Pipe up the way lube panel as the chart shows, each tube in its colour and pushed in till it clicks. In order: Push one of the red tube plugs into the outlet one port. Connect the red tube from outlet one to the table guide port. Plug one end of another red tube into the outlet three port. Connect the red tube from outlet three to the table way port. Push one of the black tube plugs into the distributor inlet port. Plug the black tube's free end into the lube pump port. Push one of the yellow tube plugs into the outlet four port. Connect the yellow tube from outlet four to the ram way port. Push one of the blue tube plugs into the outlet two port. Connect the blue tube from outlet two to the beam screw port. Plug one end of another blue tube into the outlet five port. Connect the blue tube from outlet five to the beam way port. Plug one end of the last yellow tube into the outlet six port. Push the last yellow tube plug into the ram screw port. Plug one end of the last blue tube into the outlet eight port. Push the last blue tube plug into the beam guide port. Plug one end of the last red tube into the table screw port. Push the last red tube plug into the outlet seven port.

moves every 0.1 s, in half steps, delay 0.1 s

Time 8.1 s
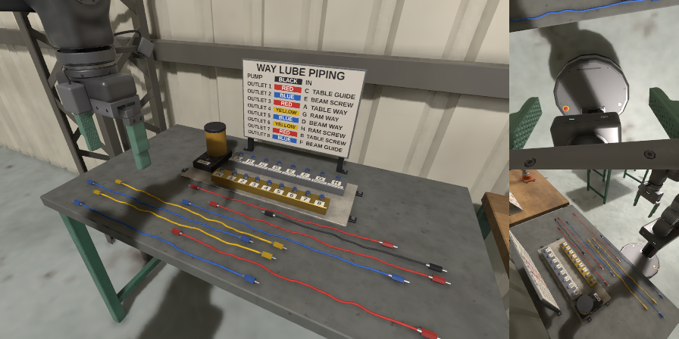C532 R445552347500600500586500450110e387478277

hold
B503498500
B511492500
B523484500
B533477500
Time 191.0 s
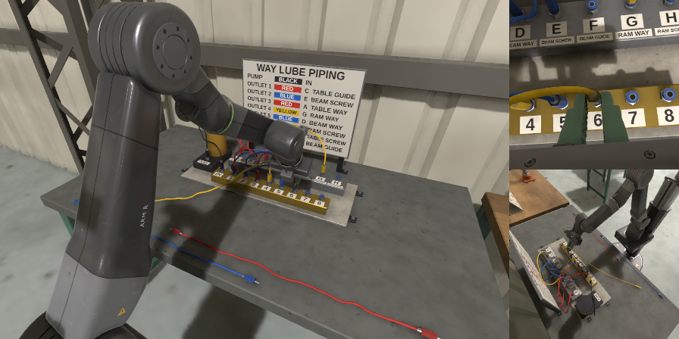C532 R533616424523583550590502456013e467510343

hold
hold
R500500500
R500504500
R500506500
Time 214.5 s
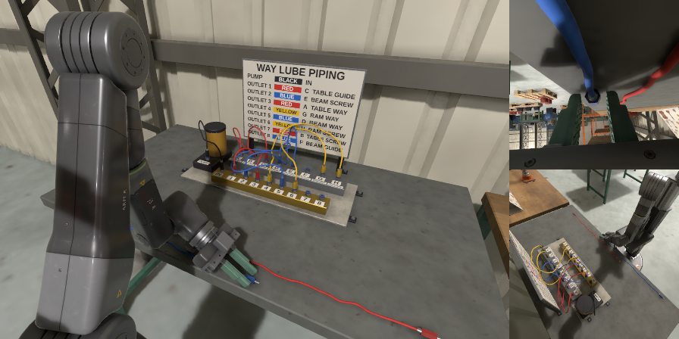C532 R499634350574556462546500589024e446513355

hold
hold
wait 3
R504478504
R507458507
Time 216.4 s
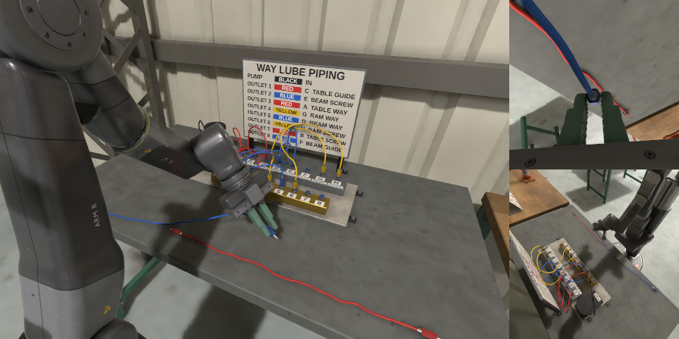C532 R511610364551582473575473560013e447499323

R532492539530522509500
R533494537530522509500
R533494537530520509500
R532494539528520508500
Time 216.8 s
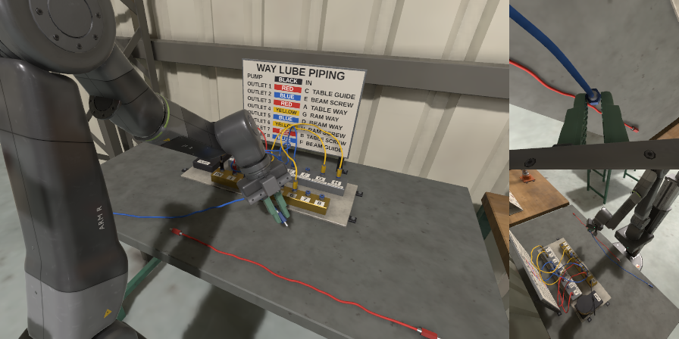C532 R519608372541590484586468540013e450500324

R531494537528522508500
R532496536529522511500
R533496537529522511500
R532496539530520509500
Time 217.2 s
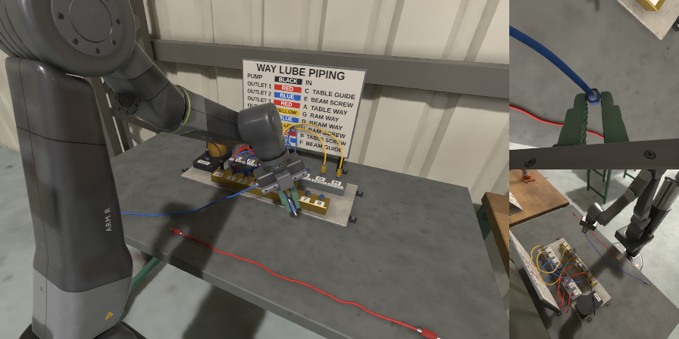C532 R527607382532595500594468516013e456502326

R531498537530520509500
R532500536530522509500
R531502537530522509500
R531502537528522508500
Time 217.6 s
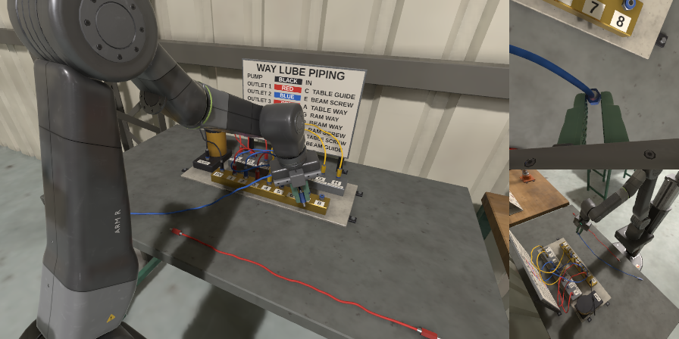C532 R534607391527595516596474493013e461503329

R531504537528522508500
R531508537530520509500
R531510537530520509500
R529512536530522509500
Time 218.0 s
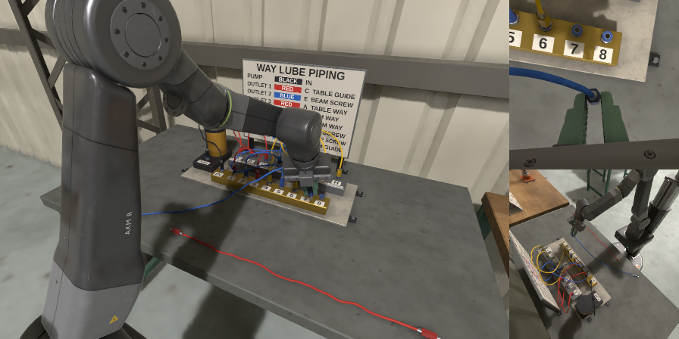C532 R540608398525592530595483476013e465505331

R528512537528522508500
R528516535526518508500
R528518535519512507500
R526522536511508503500
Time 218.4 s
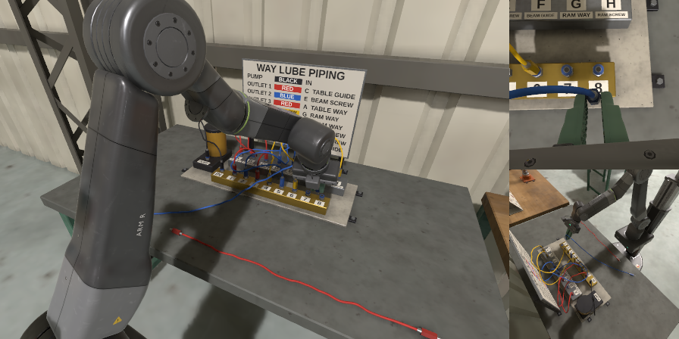C532 R548612407525585546590497458013e473509336

R523520533506504500500
R518516525
R509506514
R502500504
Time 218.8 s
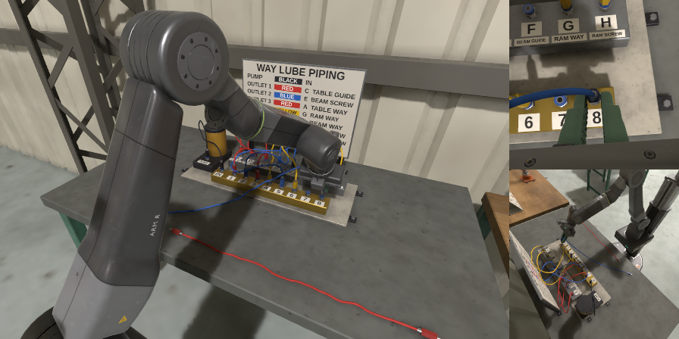C532 R553616414525584549589499455013e476513340

hold
hold
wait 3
R497496497
hold
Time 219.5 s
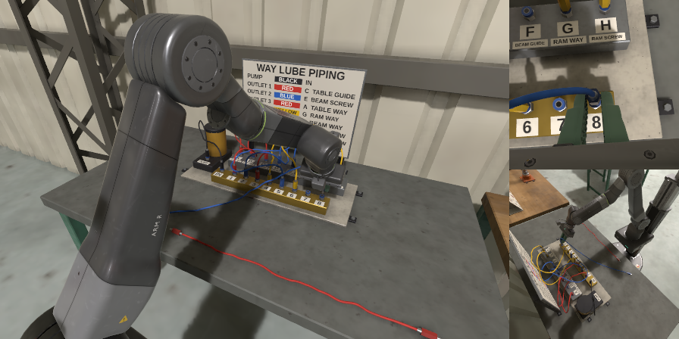C532 R553617414525584549589499455013e477513341

hold
hold
R499500499
R499502499501500501500
R499506499503500503500
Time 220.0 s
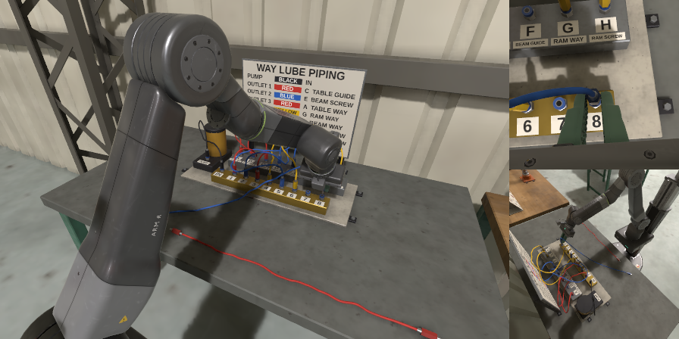C532 R553617414525584549589499455013e477513341

R499508499
R499510499
R497510497
R499510499
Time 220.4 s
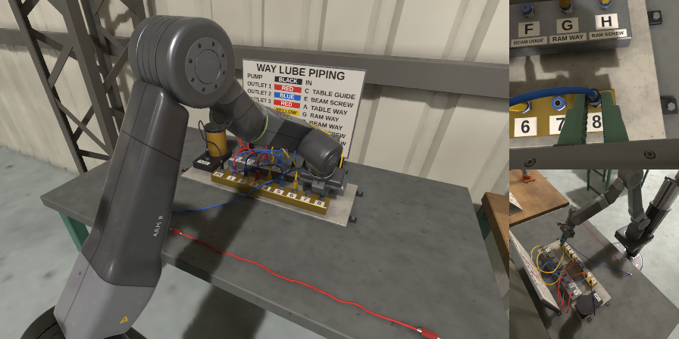C532 R553619414524583550589501455013e478514341

R499508499
R499510499
R499514499
R499516499
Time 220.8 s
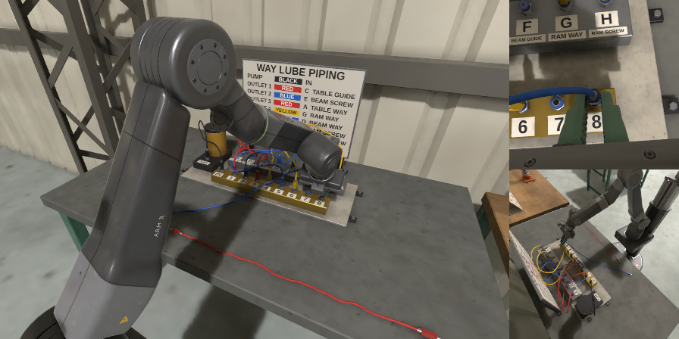C532 R553621414524583550589501455013e478514342

R499518499
R499522499
R499524499
R499524499
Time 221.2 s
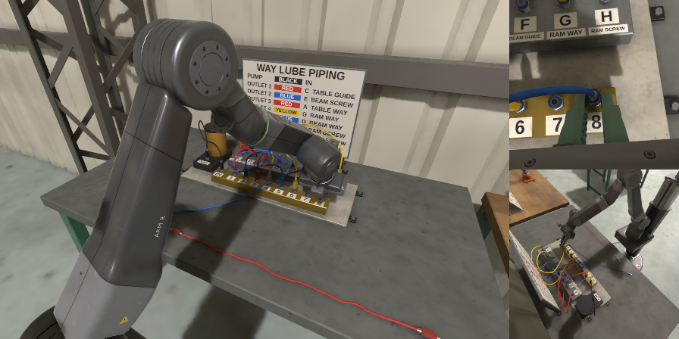C532 R553622414525583551589501455013e479515342

R500500500499500501500
R499500499
hold
hold
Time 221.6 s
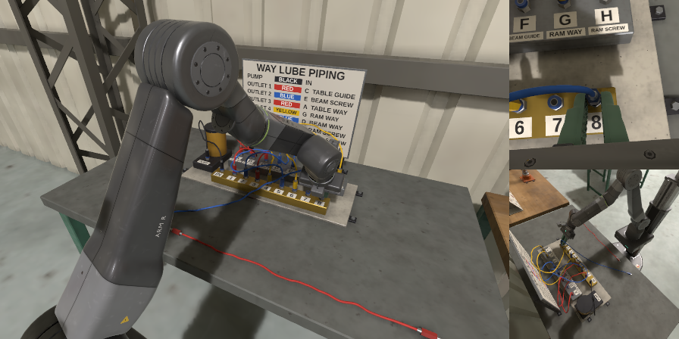C532 R553622414524583550589501455013e479515342

hold
hold
R499496499499500501500
R499494499
hold
hold
R499494499500500500511
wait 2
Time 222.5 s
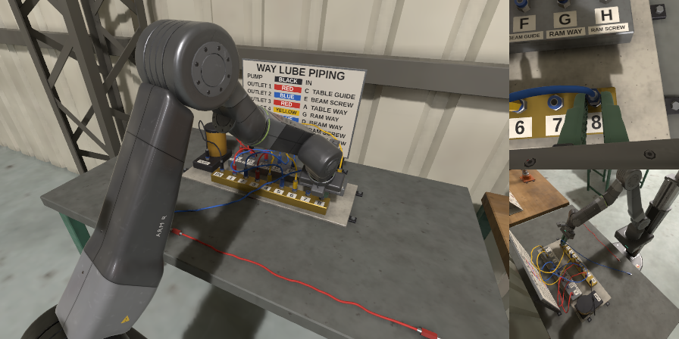C532 R553622414524584550589501455013e479515342

hold
hold
hold
R494486492
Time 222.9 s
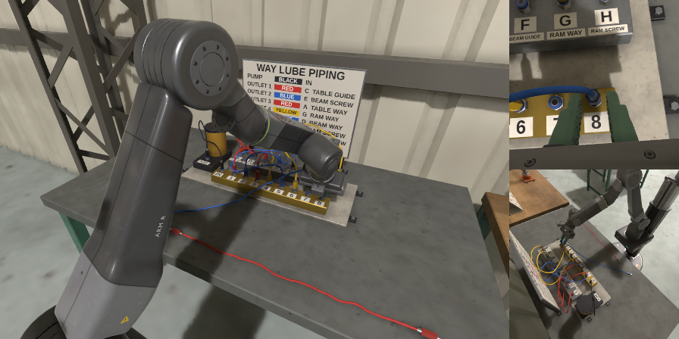C532 R553621414524583550589501455024e479515342

R488460480
R485434475
R487416479499502501500
R478416485493506507500
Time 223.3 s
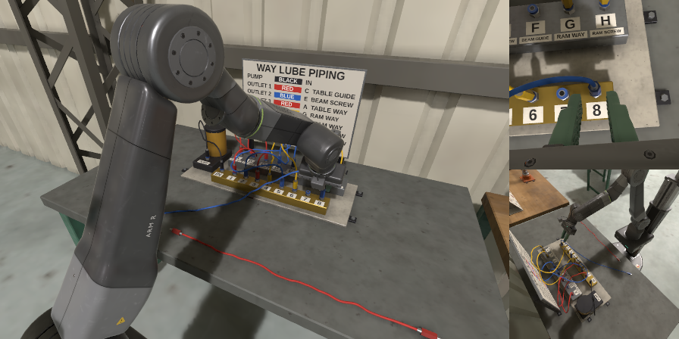C532 R551609410524584549589501455024e473509335

R456430491488510516500
R435450496486512523500
R421468496484514526500
R414484498482516527500
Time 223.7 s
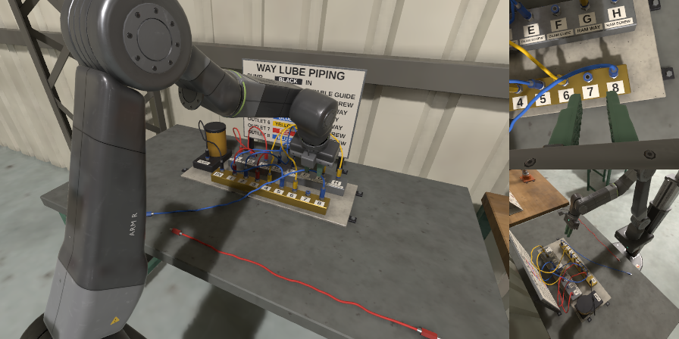C532 R540598409516590541585508448024e467506332

R409492499482518527500
R409498499481518529500
R409500499481516529500
R411500501481516529520
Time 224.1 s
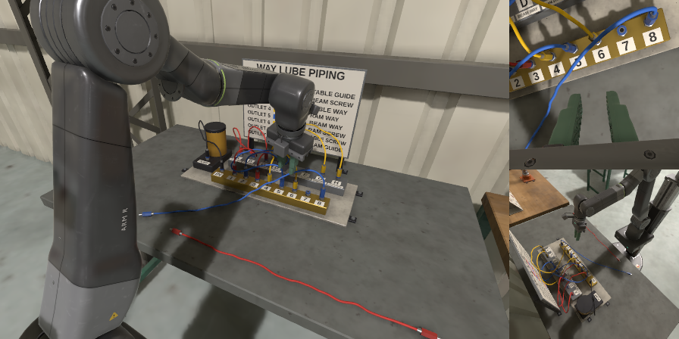C532 R519596409499597525573517434024e460504332

R409500499482516530500
R409502499482516530500
R411500498484516529500
R412500499481516529500
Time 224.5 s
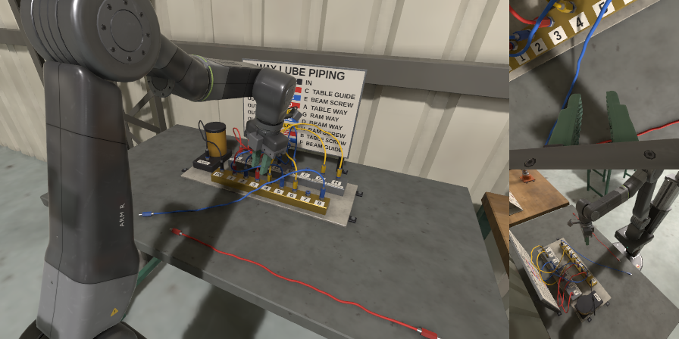C532 R502596409483598514561521424035e458504333

R411500501481516529500
R409502499482518530500
R411502498482518530500
R411500498482516530500
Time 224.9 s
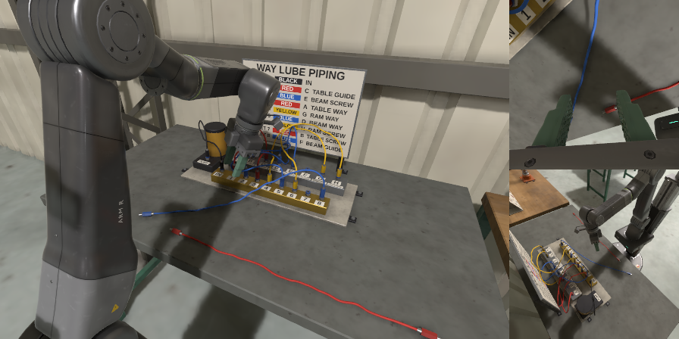C532 R483597409464593504546522414044e455504335

R411500501484516529500
R409502499484516529500
R411502498481518529500
R411502498481518529500
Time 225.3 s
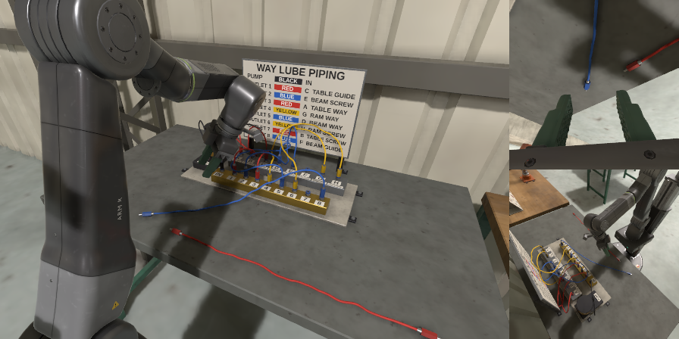C532 R463597409446584498531518406044e453505338

R411502498482516530500
R412506499482516530500
R412512499482518530500
R415520499484518529500
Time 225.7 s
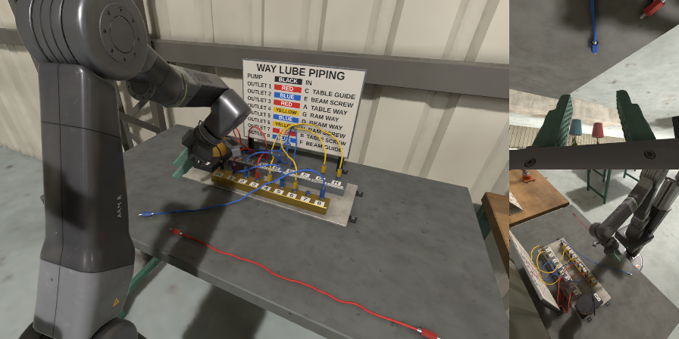C532 R442598409427568495514507401044e451506341

R422530498485516524500
R438536499489512520500
R459538500493508513500
R479528499
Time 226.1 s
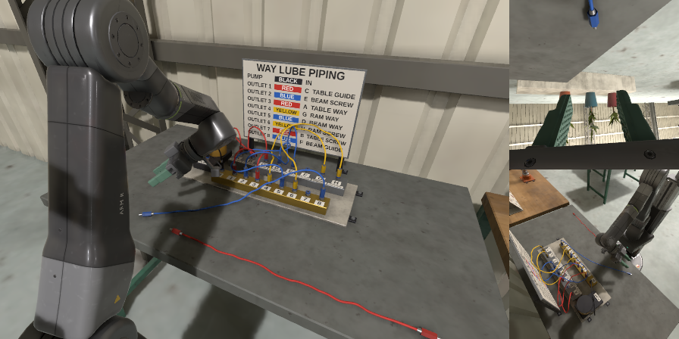C532 R428606409418556496504500400044e450509347

R491512497
hold
hold
hold
hold
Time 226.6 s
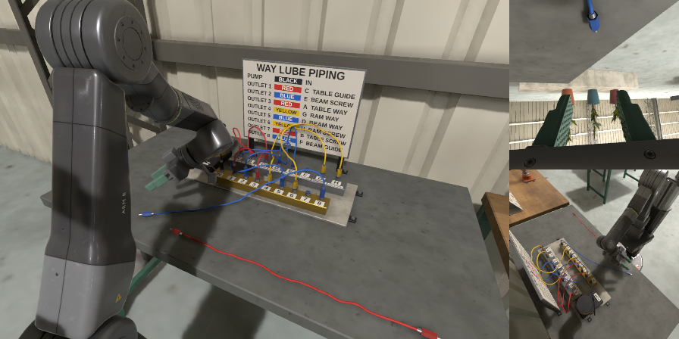C532 R427608409417556497504500400044e450509348

R490522496500498500480
R479550493500496500500
R469570492500494500500
R467578491501492501500
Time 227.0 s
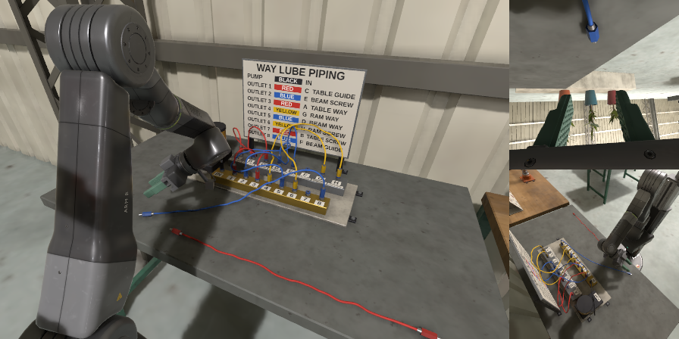C532 R423617408417556494506500400024e450513354

R473576491501492501500
R481568493
R490550496
R497534497
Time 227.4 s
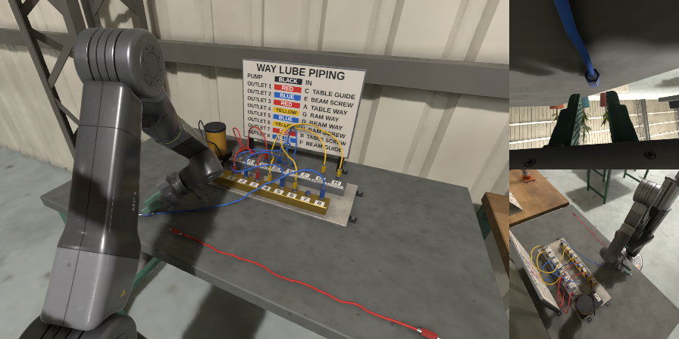C532 R419632407417555492510500401024e450520364

R500518497
hold
hold
R501498499501500499476
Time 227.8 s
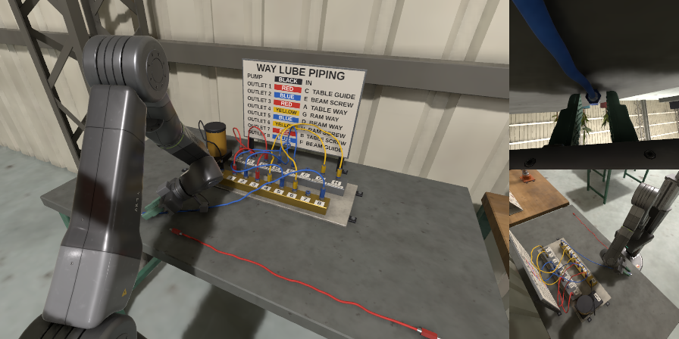C532 R419634407417555492510500400024e450521366

hold
R500498497
hold
hold
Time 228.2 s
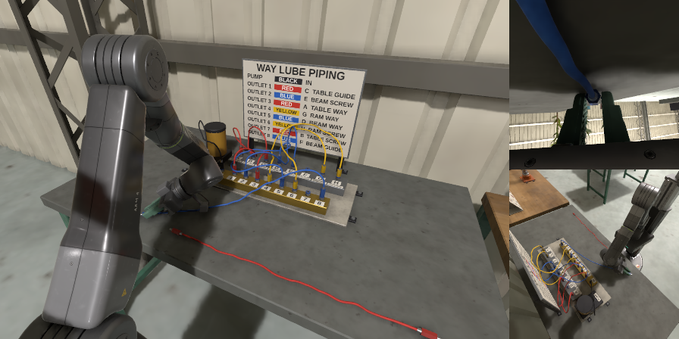C532 R419634407417556492510500400014e450521366

hold
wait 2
R507476501
R516452504500498500500
R524428506504496493500
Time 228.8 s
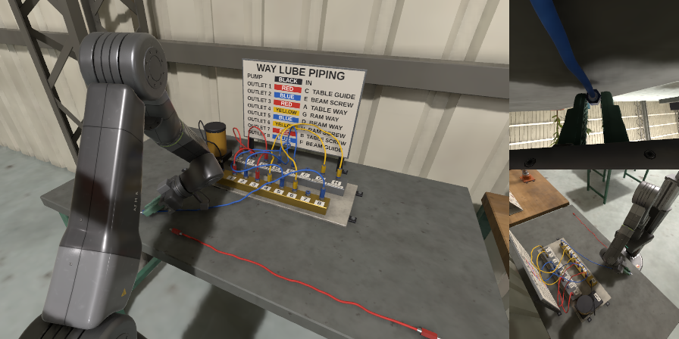C532 R420631407418556492510500401013e450520364

R529412511508492488500
R537406513514488480500
R546410516518486476500
R557420518519484474500
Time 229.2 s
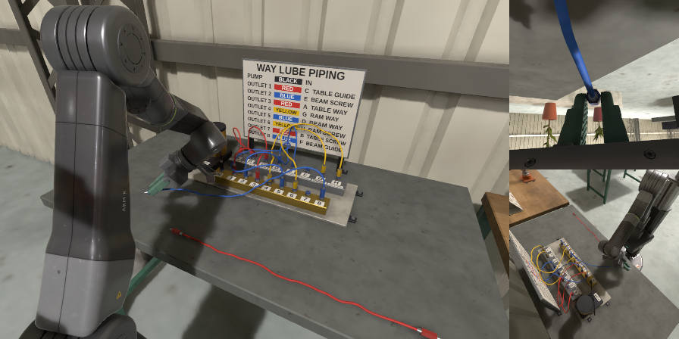C532 R429610411427568491519508402013e447509348

R569432524519484474500
R580446529518484473500
R587462530518484473500
R591476532519484474500
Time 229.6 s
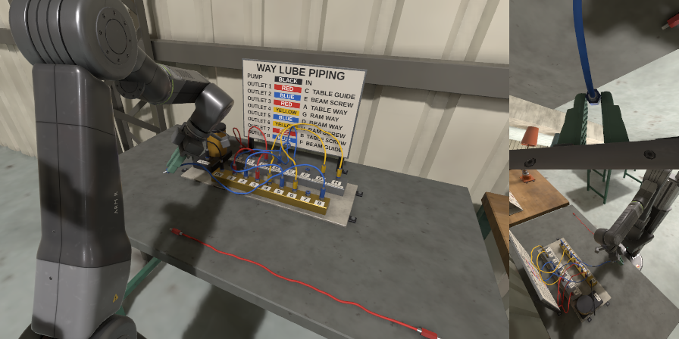C532 R446598417443582494533516407013e448507343

R593486533521484473500
R596490533519484471500
R596492533519484471500
R593494533519484471500
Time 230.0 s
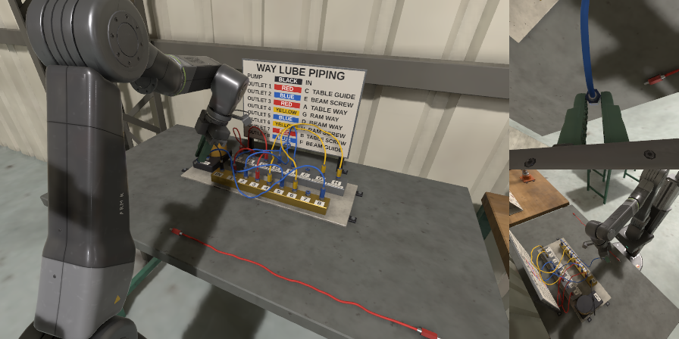C532 R466595424461592500548520415013e451508345

R594494532519484471500
R596492533521484473500
R596494533521484473500
R594494534519484471500
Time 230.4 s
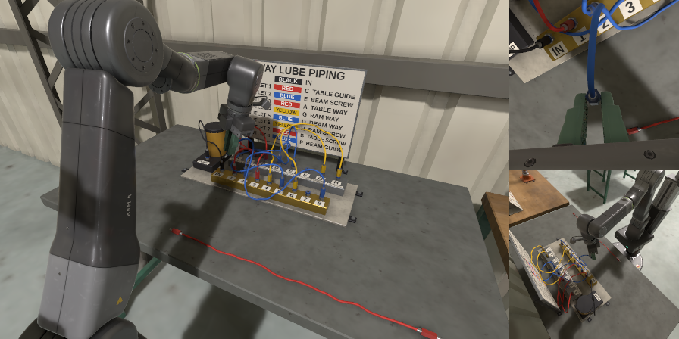C532 R485594431478597509560521423013e454510347

R594494534519484471500
R596494533521484473500
R596494533521484473500
R596494533519484471500
